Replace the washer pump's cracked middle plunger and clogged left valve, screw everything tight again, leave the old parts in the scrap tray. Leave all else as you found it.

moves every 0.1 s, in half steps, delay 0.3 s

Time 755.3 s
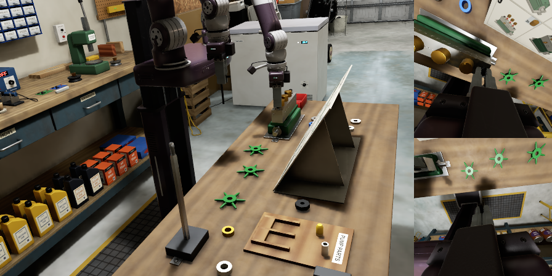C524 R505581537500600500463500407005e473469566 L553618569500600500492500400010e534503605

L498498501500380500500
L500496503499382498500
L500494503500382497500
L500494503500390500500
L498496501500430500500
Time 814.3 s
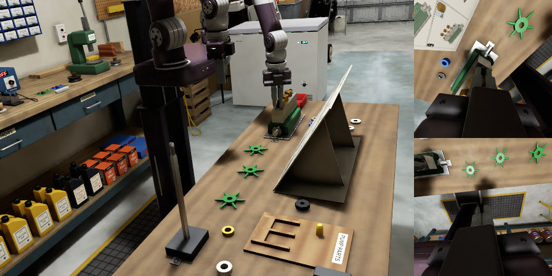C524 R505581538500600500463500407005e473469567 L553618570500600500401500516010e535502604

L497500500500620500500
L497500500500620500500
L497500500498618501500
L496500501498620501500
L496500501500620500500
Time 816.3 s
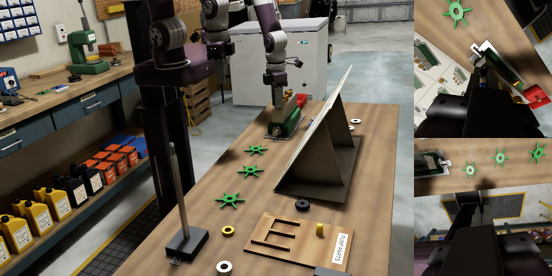C524 R505581538500600500463500407005e473469567 L553618569500600500476500597017e534502604

L498498501500380500500
L498498501500382500500
L500498503500382500500
L500498503499382498500
L500498503499382498500
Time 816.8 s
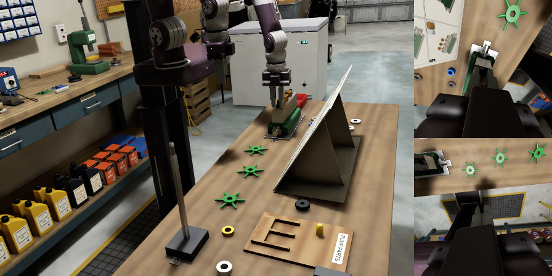C524 R505581538500600500463500407005e473469567 L553618569500600500402500522017e535502603

L497498503500382500500
L497498503498382501500
L500498503498382501500
L500498503500380500500
L498498501500380500500
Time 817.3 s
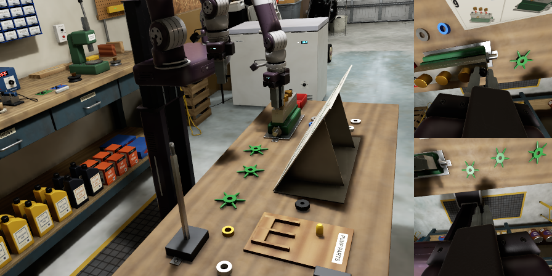C524 R505581538500600500463500407005e473469567 L553618569500600500436500423017e534502603

L497500503500382500500
L500498503500382500500
L500498503500382500500
L500498503499382498500
L498498501499382498500
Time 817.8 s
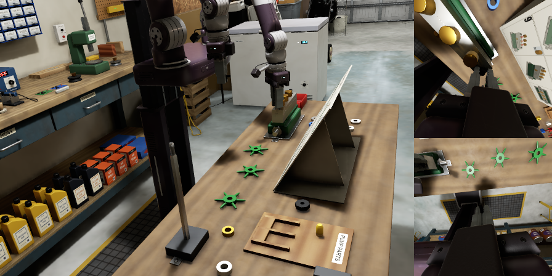C524 R505581538500600500463500407005e473469567 L553618569500600500540501408017e534502603

L498498501500390500500
L498498504500432500500
L498498504500476500500
hold
hold
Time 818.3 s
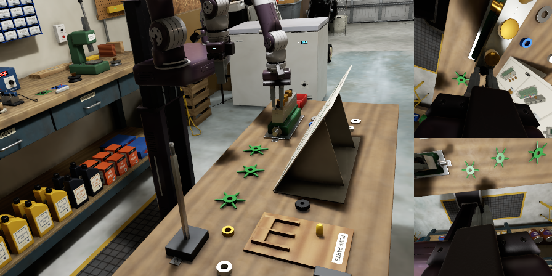C524 R505581538500600500463500407005e473469567 L553618569500600500599500487017e535502604

L500500503499514498482
L500500503499532498500
L500500503500568500500
L500500503501600502500
L500500503500616500500
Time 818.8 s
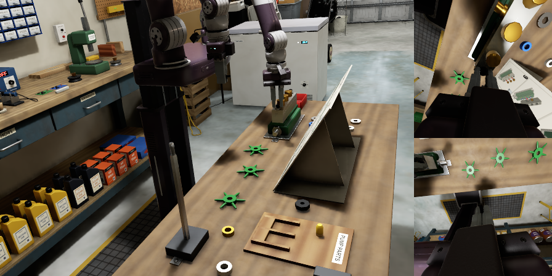C524 R505581538500600500463500407005e473469567 L553618569500600500599500485011e534502604

L500500503500618500500
L500500503500618500500
L500500503500618500500
L500500503500618500500
L501500502500620500500
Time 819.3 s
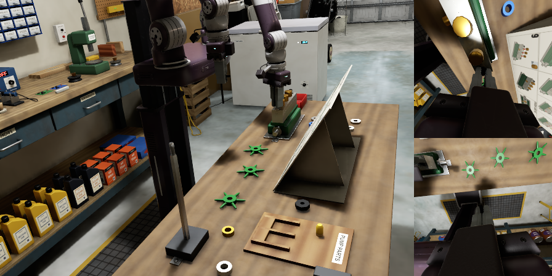C524 R505581538500600500463500407005e473469567 L553618569500600500545500411010e534502604

L500500500500618500500
L500500500500618500500
L500500500500618500500
L500500500500618500500
L500500500500620500500
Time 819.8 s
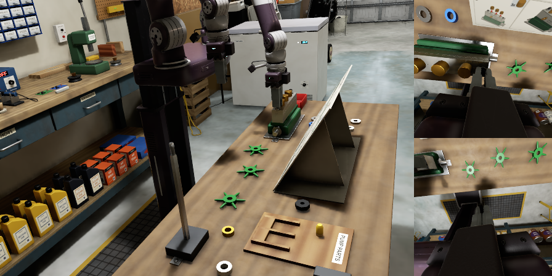C524 R505581538500600500463500407005e473469567 L553618570500600500441500419010e534502604

L500500500500618500500
L499500498500618500500
L499500498500618500500
L497500500500620500500
L497500500498620501500
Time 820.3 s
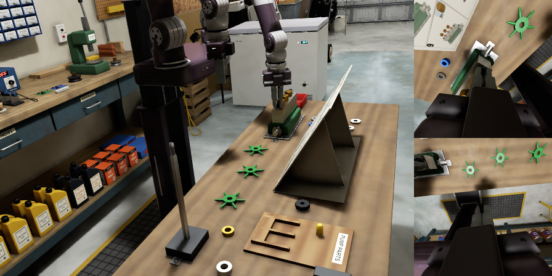C524 R505581538500600500463500407005e473469567 L553618570500600500401500516010e535502604

L497500500498618501500
L497500500500618500500
L497500500499618498500
L496500501498620501500
Re500502500 L496500501498620501500e503496495
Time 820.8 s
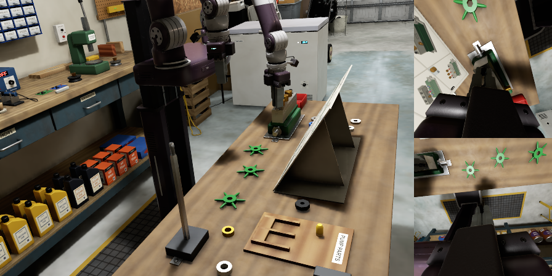C524 R505581538500600500463500407005e473469567 L553618570500600501469499595010e535503604

L496500501498610501500
L497500503500570500500
L497500503500526500500
hold
hold
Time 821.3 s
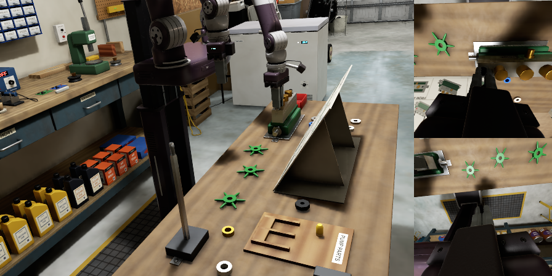C524 R505581538500600500463500407005e473469567 L553618569500600500566500575010e535502603

L498498501500500500500
hold
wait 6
L498498501500498500510
L498498501500486500507
L497498503500468500500
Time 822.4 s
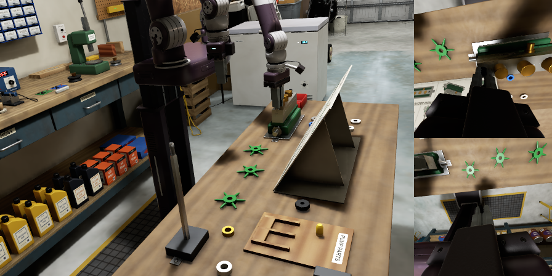C524 R505581538500600500463500407005e473469567 L553618569500600500570500571010e535502603

L497498503500432500500
L497498503500400500500
L498500501500384500500
L500500503500382500500
L500498503500382500500
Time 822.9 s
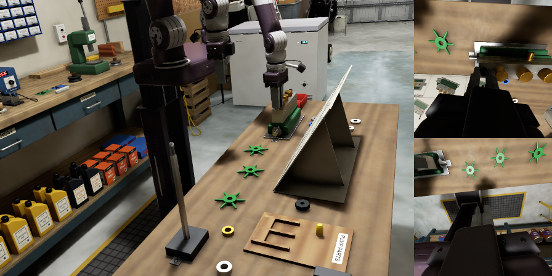C524 R505581538500600500463500407005e473469567 L553618569500600500549500587017e535502603

L500498503499380498500
L498498501499382498500
L497498503500382500500
L500498503500382500500
L500498503500380500500
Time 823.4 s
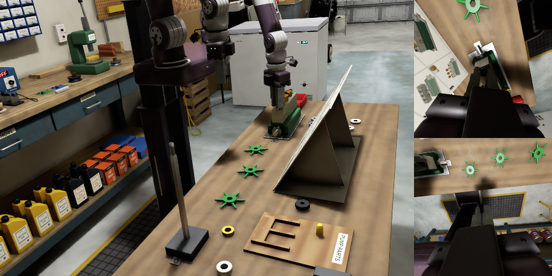C524 R505581538500600500463500407005e473469567 L553618569500600500445500584017e535502603

L500498503500382500500
L498498501500382500500
L498498501500382500500
L498500504498382501500
L498500504498382501500
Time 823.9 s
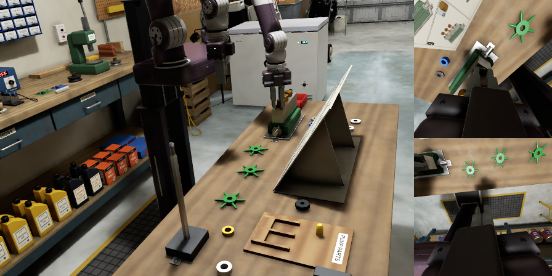C524 R505581538500600500463500407005e473469567 L553618569500600500401500489017e534502603

L500498503500382500500
L498498501500382500500
L498498501500380500500
L498498501500382500500
L500498503500382500500
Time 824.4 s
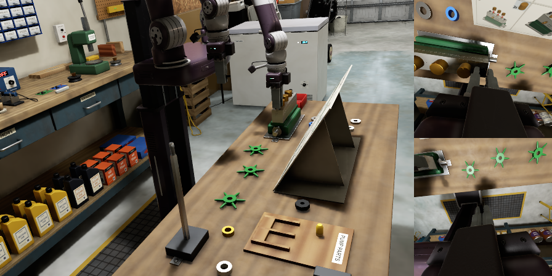C524 R505581538500600500463500407005e473469567 L553618569500600500464500407017e535502604

L498498504499382498500
L500498503499382498500
L498498501500382500500
L498498501500390500500
L498498501500430500500
